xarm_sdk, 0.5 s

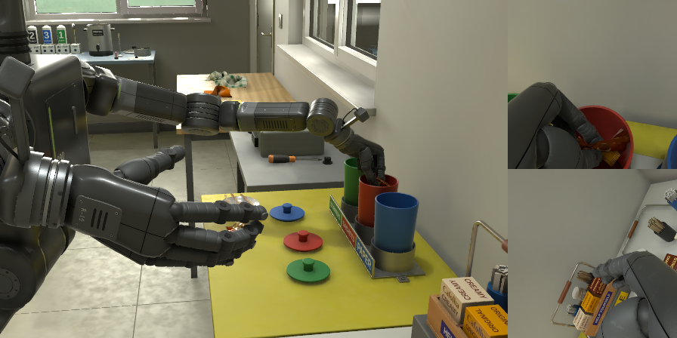R 384 -469 460, 64 76 -8, 70 -63 -34, 96, tips 15 -12 123, 21 106 124, 4 106 125, -13 107 122, -28 104 102. L 722 306 158, 30 -33 -89, -75 -67 0, 0, tips 9 -38 124, 17 -49 125, 7 -45 65, -10 -42 58, -22 -41 53. Base. Camera 433 -979 662, -2 94 -34, 100 1 0
right.set_servo_cartesian([384.5, -469.2, 460.1, -103.6, -69.6, -27.4])
right.set_gripper_position(850)
right.move_thumb(14.9, -12.0, 123.1)
right.move_index(21.1, 105.6, 124.2)
right.move_middle(3.9, 106.3, 125.3)
right.move_ring(-12.6, 106.7, 121.6)
right.move_little(-28.2, 104.4, 102.2)
left.set_servo_cartesian([721.9, 305.9, 158.5, -179.7, -26.9, -48.3])
left.set_gripper_position(0)
left.move_thumb(8.7, -38.5, 123.8)
left.move_index(17.2, -49.3, 124.9)
left.move_middle(6.5, -44.6, 65.3)
left.move_ring(-10.2, -42.2, 58.4)
left.move_little(-21.6, -40.6, 53.0)
base.move(0.0, 0.0, 0.0)

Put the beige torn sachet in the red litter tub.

right.set_servo_cartesian([384.4, -469.1, 460.2, -103.7, -69.6, -27.3])
left.set_servo_cartesian([717.2, 307.0, 185.4, -179.7, -26.9, -48.3])
left.set_gripper_position(144)
left.move_thumb(15.4, -24.7, 124.5)
left.move_index(15.0, -68.3, 125.5)
left.move_middle(6.5, -43.4, 73.6)
left.move_ring(-10.0, -40.1, 64.8)
left.move_little(-21.2, -39.7, 58.7)
base.move(0.0, 0.1, 0.0)
